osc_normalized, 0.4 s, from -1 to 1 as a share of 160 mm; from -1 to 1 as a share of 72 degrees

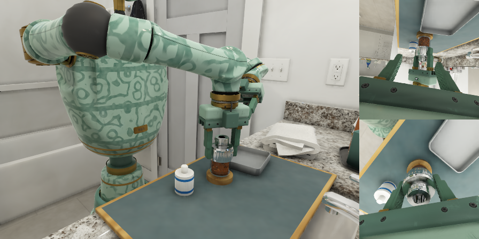R 490 1 87, 0 0 -100, 50 86 0, 59. L 440 140 151, 17 -81 -57, 99 14 10, 70. Base. Camera 781 -445 323, -67 68 -28, 71 70 1

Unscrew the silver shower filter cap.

[0.002, 0.000, 0.002, 0.001, 0.001, 0.524, 0.11, 0.047, -0.074, -0.029, -0.141, 0.032, 0.117, -0.27, 0.000, 0.000, 0.000]
